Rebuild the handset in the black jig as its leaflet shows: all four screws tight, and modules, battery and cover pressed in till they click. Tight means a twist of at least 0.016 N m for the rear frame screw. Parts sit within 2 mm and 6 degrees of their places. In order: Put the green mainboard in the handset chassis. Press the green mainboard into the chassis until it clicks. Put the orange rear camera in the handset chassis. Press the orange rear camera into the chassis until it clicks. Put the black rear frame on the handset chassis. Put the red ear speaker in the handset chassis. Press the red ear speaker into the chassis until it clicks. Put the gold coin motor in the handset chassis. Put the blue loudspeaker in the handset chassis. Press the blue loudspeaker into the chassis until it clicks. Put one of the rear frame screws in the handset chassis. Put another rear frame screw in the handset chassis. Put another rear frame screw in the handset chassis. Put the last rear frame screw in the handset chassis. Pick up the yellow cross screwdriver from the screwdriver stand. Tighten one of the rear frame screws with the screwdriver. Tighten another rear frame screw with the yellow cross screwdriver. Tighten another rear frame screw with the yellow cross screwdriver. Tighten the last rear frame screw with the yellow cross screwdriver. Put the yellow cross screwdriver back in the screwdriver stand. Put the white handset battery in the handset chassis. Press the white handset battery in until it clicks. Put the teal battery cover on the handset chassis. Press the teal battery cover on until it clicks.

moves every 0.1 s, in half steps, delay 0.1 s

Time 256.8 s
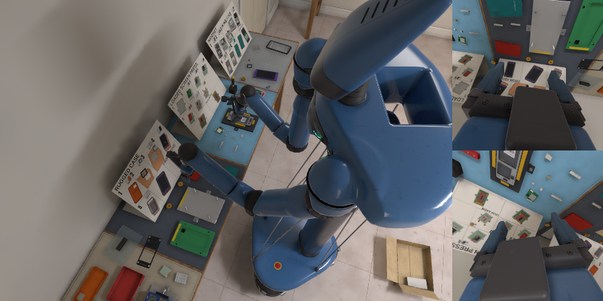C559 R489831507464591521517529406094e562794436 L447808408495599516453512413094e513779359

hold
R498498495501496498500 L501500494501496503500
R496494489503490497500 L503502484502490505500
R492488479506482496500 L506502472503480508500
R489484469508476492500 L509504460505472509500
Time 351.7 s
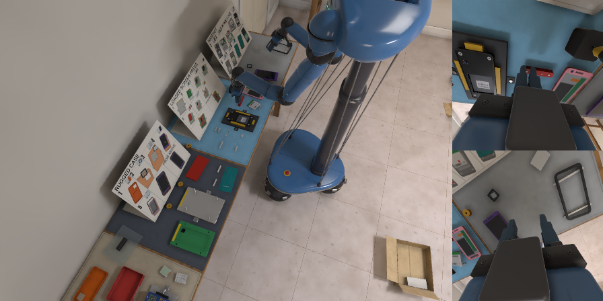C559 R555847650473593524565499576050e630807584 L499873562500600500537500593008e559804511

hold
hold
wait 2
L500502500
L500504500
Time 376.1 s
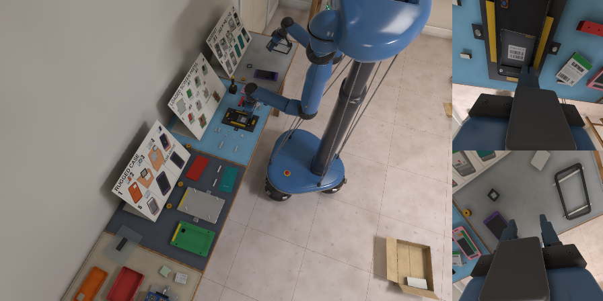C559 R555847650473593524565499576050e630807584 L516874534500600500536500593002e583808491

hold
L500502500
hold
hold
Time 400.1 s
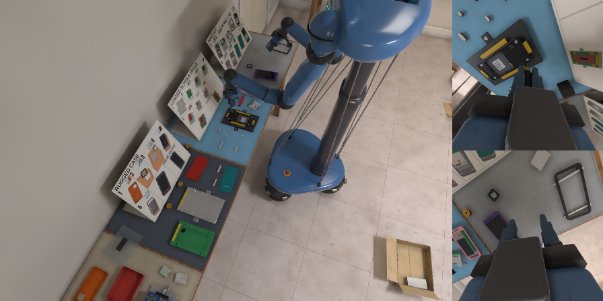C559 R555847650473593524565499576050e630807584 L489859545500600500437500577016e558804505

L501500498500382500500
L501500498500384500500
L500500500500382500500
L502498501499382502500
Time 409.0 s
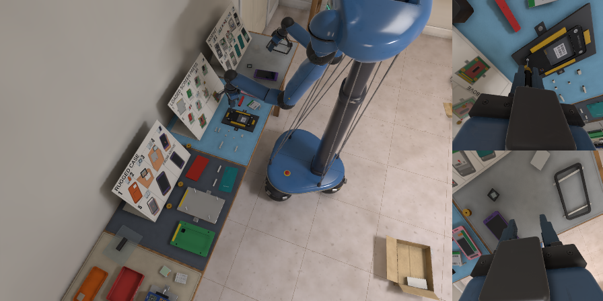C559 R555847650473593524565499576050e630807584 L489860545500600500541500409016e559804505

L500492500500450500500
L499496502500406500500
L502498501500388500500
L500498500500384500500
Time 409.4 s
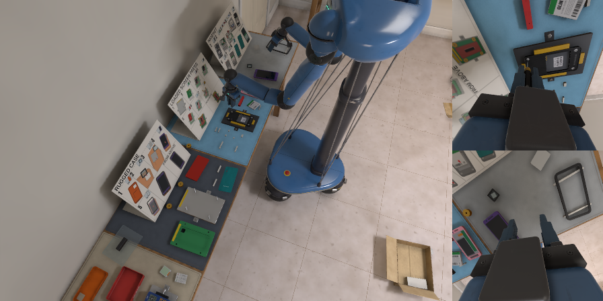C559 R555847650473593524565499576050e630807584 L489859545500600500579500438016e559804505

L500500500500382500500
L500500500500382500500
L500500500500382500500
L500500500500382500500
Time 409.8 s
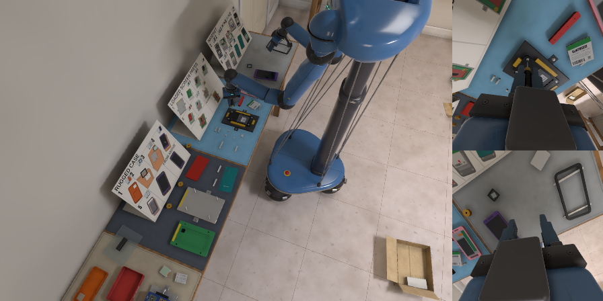C559 R555847650473593524565499576050e630807584 L489859545500600500594500533016e559804505

L500500500500382500500
L500498500500382500500
L498498499500382500500
L498500499500382500500
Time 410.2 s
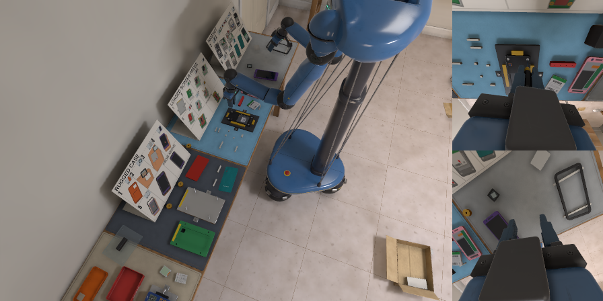C559 R555847650473593524565499576050e630807584 L489859545500600499532501595016e558804505

L500500500500382500500
L501500498502382501500
L501498498502382501500
L503498499500382500500
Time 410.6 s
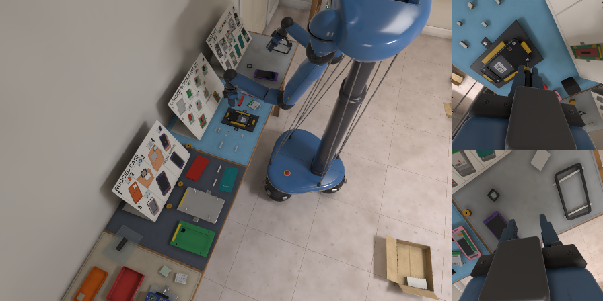C559 R555847650473593524565499576050e630807584 L489859544500600500446500584016e559804505

L502500501500382500500
L500500500500384500500
L500500500500384500500
L500500500500382500500
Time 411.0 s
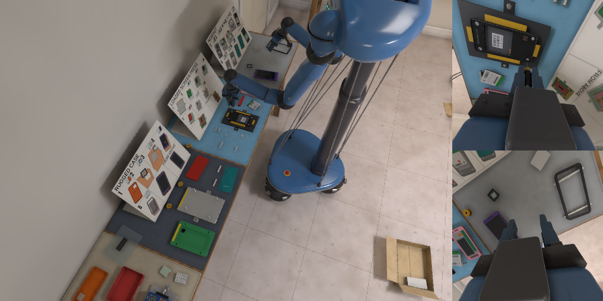C559 R555847650473593524565499576050e630807584 L489859545500600500401500511016e559804505

L500500500500382500500
L500500500500390500500
L500506500500432500500
L500512500500484500500
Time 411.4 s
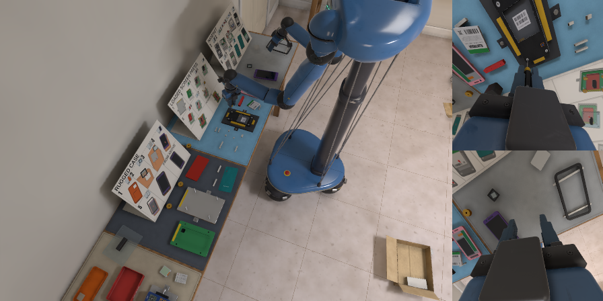C559 R555847650473593524565499576050e630807584 L489860545500600500418500443016e559804505

L500508500500546500500
L501506498499594502500
L500506500500614500500
L501506498500618500500
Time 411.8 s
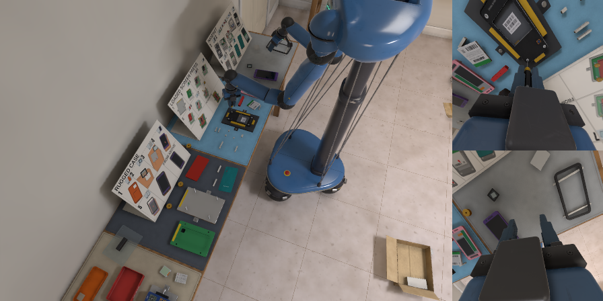C559 R556847650473593524565499576050e630807584 L489860545500600500400500493016e559804505

L499506497500622500500
L498506499500620500500
L498506499500620500500
L498506499500620500500
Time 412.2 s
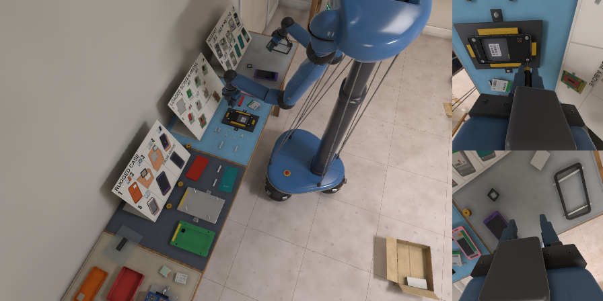C559 R556847650473593524565499576050e630807584 L489860545500600500425500566016e558804505

L500506500499620502500
L500506500499620502500
L498506499500620500500
L498506499500620500500
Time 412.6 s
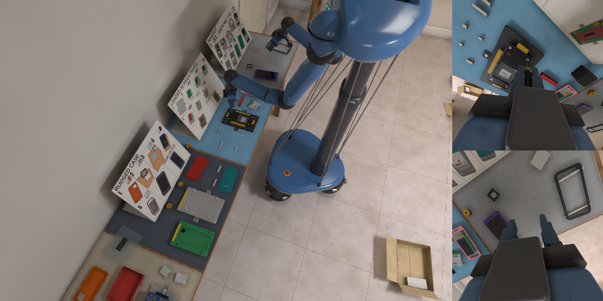C559 R556847650473593524565499576050e630807584 L489860545500600500516500599016e558804505

L497506501500620500500
L497506501500620500500
L499506502500620500500
L500506500501620503500
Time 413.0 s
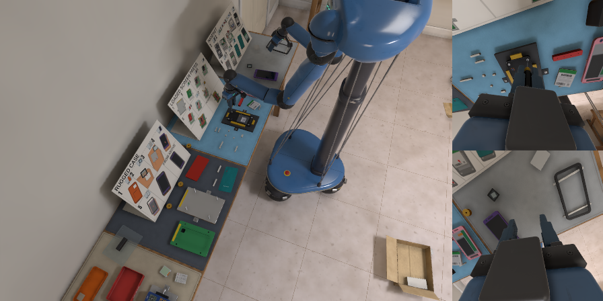C559 R556847650473593524565499576050e630807584 L489860545501600499587500550016e558804505

L500506500502620501500
L500506500502620501500
L499506502500622500500
L499506502500622500500
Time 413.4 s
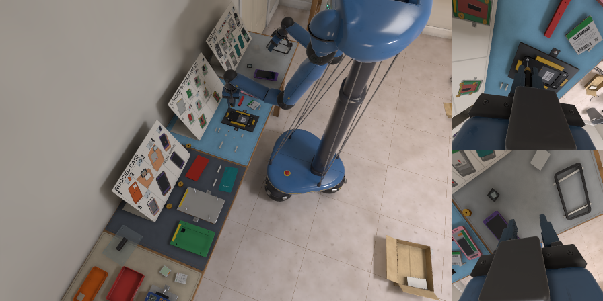C559 R556847650473593524565499576050e630807584 L489860545500600500593500463016e558804505

L499506502500620500500
L500506500502612501500
L500506500502570501500
L500506500502526501500
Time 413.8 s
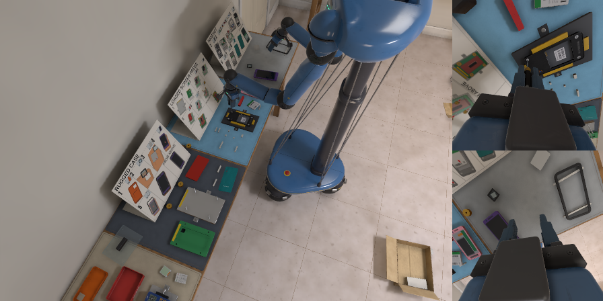C559 R556847650473593524565499576050e630807584 L489860545500600500544500410016e558804505

hold
hold
L500498500
L500492500500492500500
L500492500500450500500
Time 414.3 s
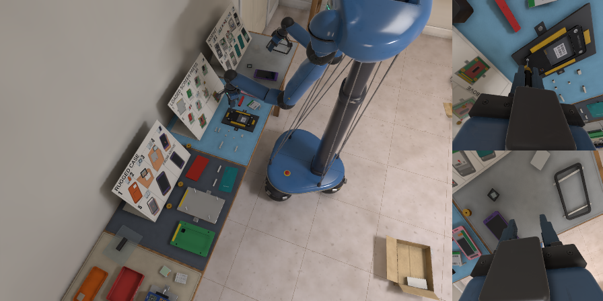C559 R555847650473593524565499576050e630807584 L489860545500600500542500409016e559804505

L499496502500406500500
L502498501500388500500
L500498500500384500500
L500500500500382500500
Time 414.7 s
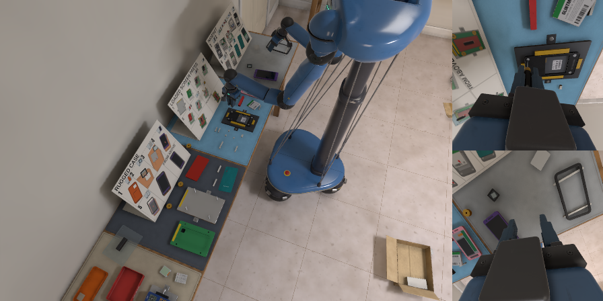C559 R555847650473593524565499576050e630807584 L489859545500600500590500457016e559804505

L500500500500382500500
L500500500500382500500
L500500500500382500500
L500500500500382500500
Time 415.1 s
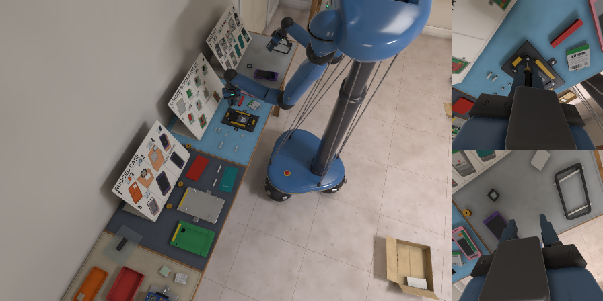C559 R555847650473593524565499576050e630807584 L489859545500600500590500544016e559804505

L500498500500382500500
L500498500500382500500
L500500500500382500500
L501500498500382500500
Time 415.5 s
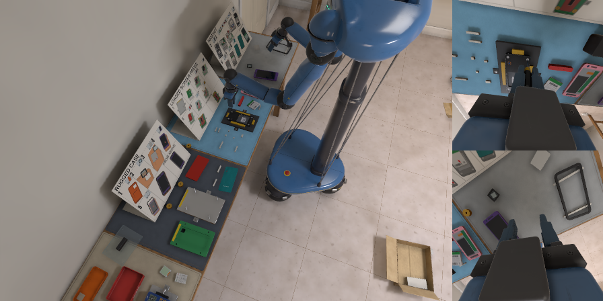C559 R555847650473593524565499576050e630807584 L489859545500600500521500598016e558804505

L499500497500384500500
L500500500500382500500
L500498500500382500500
L500498500500382500500
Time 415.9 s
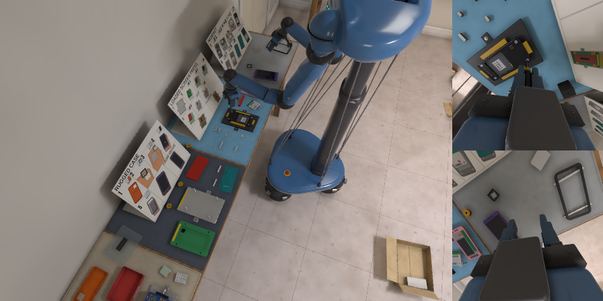C559 R555847650473593524565499576050e630807584 L489859545501600500437501577016e558804505

L502500501499382502500
L502500501499382502500
L501500498502382501500
L501500498502382501500
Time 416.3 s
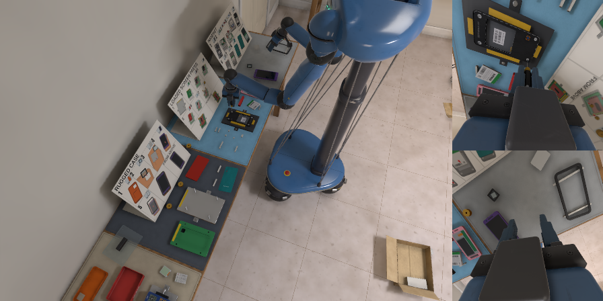C559 R555847650473593524565499576050e630807584 L489859545500600500400500499016e559804505

L501500498500392500500
L500506500498432499500
L500512500500484500500
L499510502500546500500
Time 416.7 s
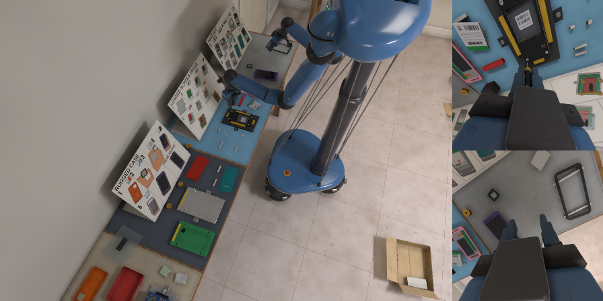C559 R555847650473593524565499576050e630807584 L489860544500600500420500440016e558804505

L500508500500594500500
L500506500500616500500
L500506500500620500500
L500506500500620500500
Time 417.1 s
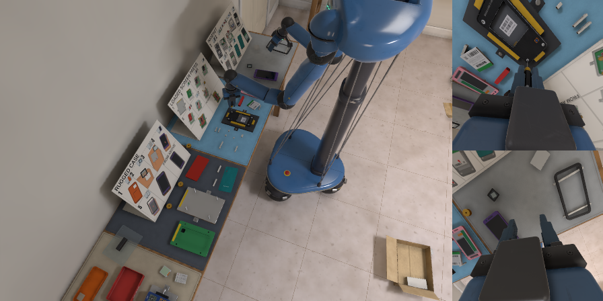C559 R556847650473593524565499576050e630807584 L489860545500600500400500505016e558804505

L500506500500620500500
L498506499500620500500
L498506499500620500500
L498506499500620500500
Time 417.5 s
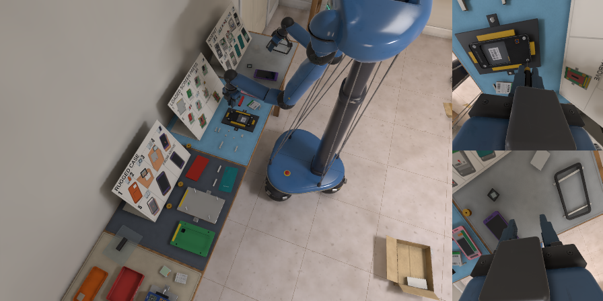C559 R556847650473593524565499576050e630807584 L489860545500600500442500581016e558804505

L498506499500620500500
L498506499500620500500
L497506501500618500500
L497506501500620500500
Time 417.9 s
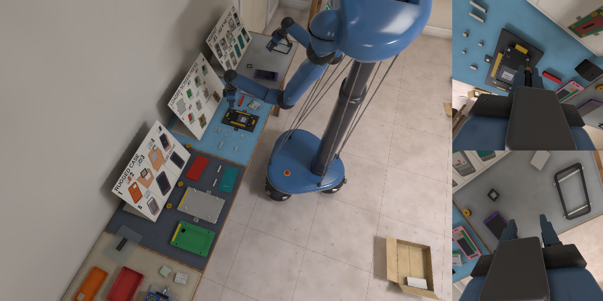C559 R556847650473593524565499576050e630807584 L489860545500600500527500596016e558804505

L498506499502620501500
L500506500502620501500
L499506502499620502500
L499506502499620502500
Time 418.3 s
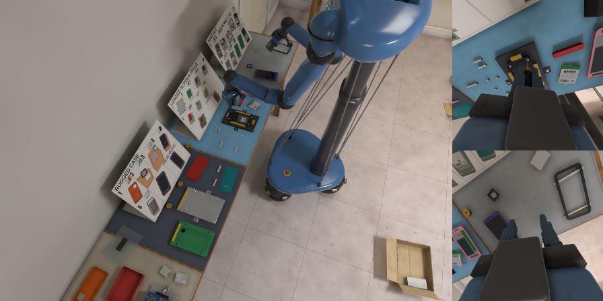C559 R555847650473593524565499576050e630807584 L489860545500600500592500539016e558804505

L500506500502620501500
L498506499503620499500
L499506502500620500500
L499506502500620500500
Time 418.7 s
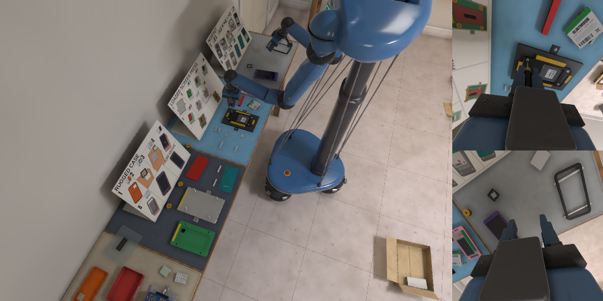C559 R556847650473593524565499576050e630807584 L489860545501600500588499452016e558804505

L501506503500612500500
L500506500502570501500
L500506500502526501500
hold
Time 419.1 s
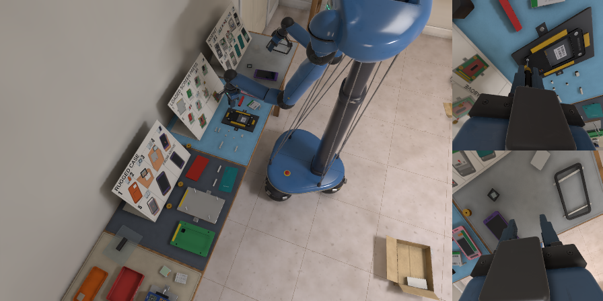C559 R555847650473593524565499576050e630807584 L489860545500600500542500409016e558804505

hold
L500498500
L500492500500492500500
L499492502500452500500
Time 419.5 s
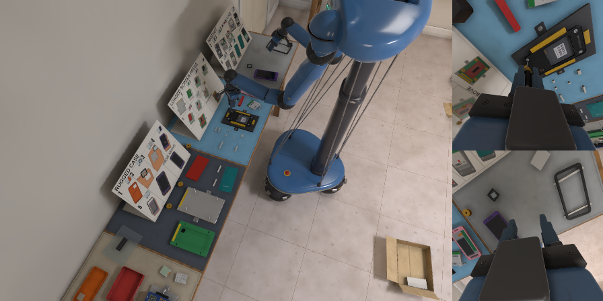C559 R555847650473593524565499576050e630807584 L489860545500600500544500410016e559804505

L499496502500406500500
L500498500500386500500
L500498500500384500500
L500500500500384500500
